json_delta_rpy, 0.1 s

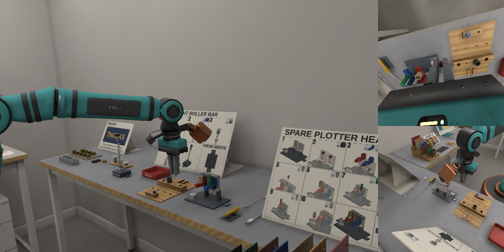R 760 -67 116, 1 1 -100, -29 96 0, 11. Camera 286 -1141 491, 45 88 -18, 88 -46 -8

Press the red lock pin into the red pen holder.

{"arm": {"position": {"x": 8.5, "y": -12.3, "z": -0.3}, "grip": 0.00}}
